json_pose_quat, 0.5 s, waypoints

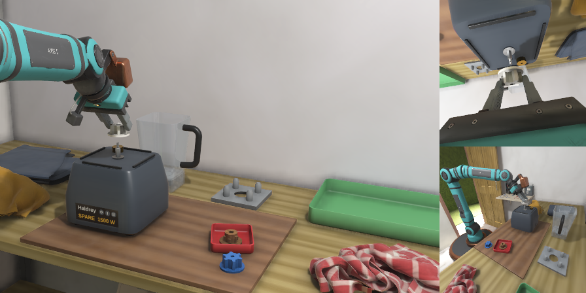R 710 -110 253, 64 -23 -73, 32 95 -1, 40. Camera -452 -322 539, 96 -3 -28, -2 -100 3
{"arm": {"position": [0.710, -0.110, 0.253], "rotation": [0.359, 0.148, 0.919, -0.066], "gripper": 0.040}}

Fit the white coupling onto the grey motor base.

{"arm": {"position": [0.711, -0.107, 0.236], "rotation": [0.367, 0.168, 0.912, -0.069], "gripper": 0.001}}
